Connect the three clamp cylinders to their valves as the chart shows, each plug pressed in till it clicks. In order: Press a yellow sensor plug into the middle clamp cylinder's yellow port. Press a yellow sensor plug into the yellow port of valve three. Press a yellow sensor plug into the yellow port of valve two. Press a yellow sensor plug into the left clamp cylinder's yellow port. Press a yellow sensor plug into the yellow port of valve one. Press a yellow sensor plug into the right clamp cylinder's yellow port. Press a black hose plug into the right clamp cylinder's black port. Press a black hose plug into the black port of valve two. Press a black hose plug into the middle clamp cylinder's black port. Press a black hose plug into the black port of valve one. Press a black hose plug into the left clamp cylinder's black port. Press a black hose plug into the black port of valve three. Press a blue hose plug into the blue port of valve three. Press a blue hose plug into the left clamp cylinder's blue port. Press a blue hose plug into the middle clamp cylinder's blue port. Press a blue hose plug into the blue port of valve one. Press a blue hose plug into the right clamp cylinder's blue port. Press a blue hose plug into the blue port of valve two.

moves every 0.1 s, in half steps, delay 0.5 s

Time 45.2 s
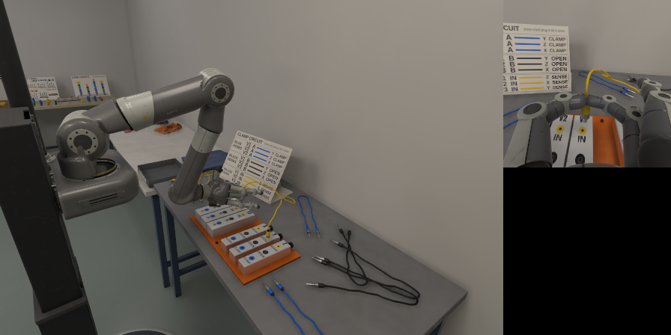C523 R498644520579522557558500419000t500487658i530595676m500509661r470596676e478536481

R509508507
R504502501500500500500
hold
hold
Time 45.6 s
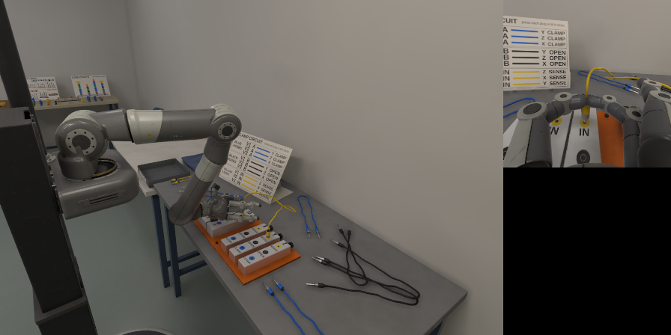C523 R499659522582511556556500417000t500487658i530595676m500509661r470596676e482561477

hold
hold
hold
hold
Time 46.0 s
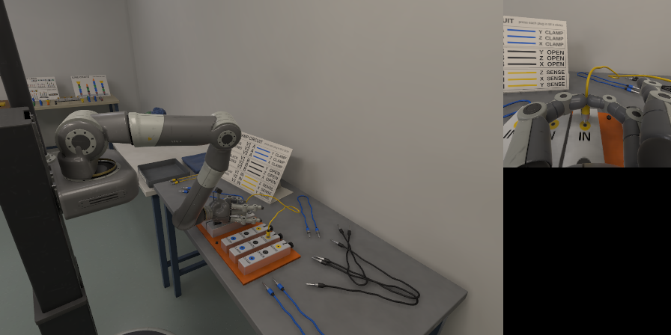C523 R502661524583508555555500417000t500487658i530595676m500509661r470596676e482565477

hold
R500500500500500498500
R500502500
R500508502
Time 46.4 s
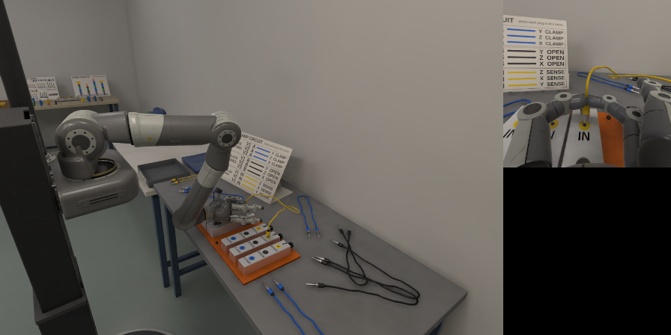C523 R502661524583508555555500417000t500487658i530595676m500509661r470596676e482565477

R500510502
R500510502502500498500
R500510500
R500510498500500500500
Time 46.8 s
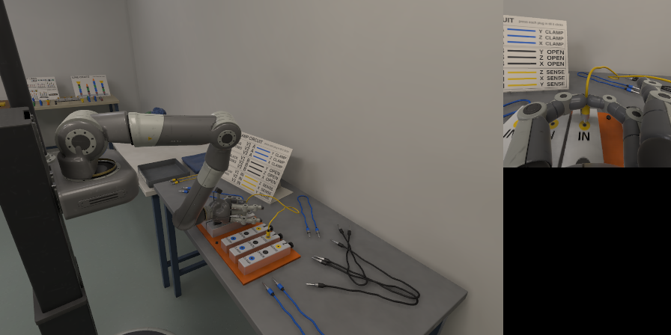C523 R502661524583508555555500417000t500487658i530595676m500509661r470596676e482565477

R495508497
R491506493498500502500e497502507
R491506491496500503500e499498504
R489506492496500503500
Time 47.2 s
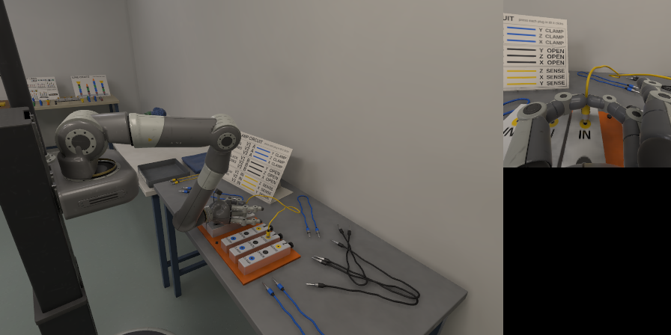C523 R502663524583507555555500417000t500487658i530595676m500509661r470596676e482568477

R486506490
R486506488497500505500t500517489i500499500m500473480r500499501
R486508488
R486508488495500505500
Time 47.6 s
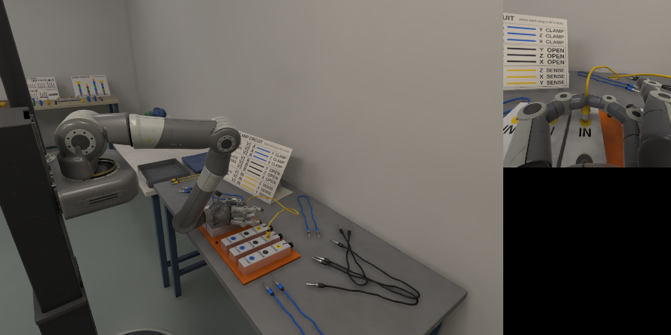C523 R501664524583507555555500417000t500487658i530595676m500509661r470596676e482569477

hold
R493510493492502503500
R495512495490502504500
R495512493492500503500
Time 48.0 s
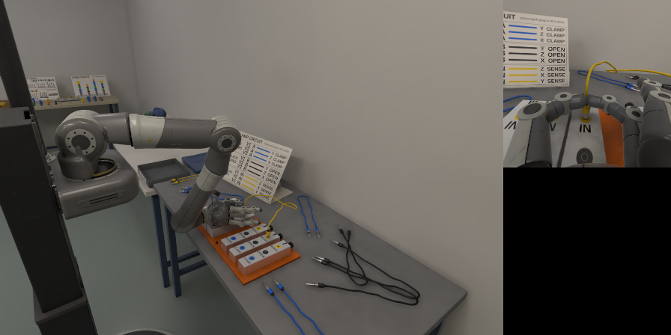C523 R500664523583509555556499417000t500487659i530595676m500509661r470595676e482568477

R495510493492500503500
R495510495492500503500
R497510494492502503500t500519487m500472479
R497510494492502503500
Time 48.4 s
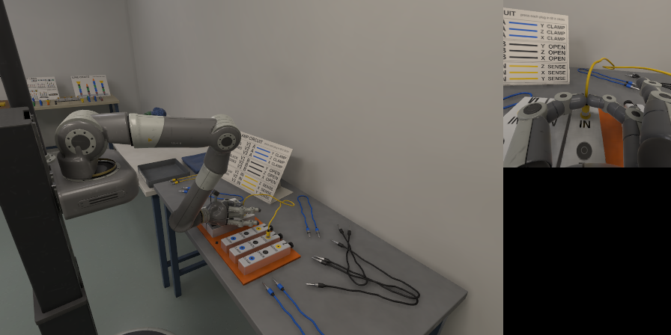C523 R498664522583511555556497417000t500487659i530594676m500509662r470595676e482567477

R495512495492500503500
hold
hold
R497504496498500500500t500517488i500502499m500473480r500501499e497500507
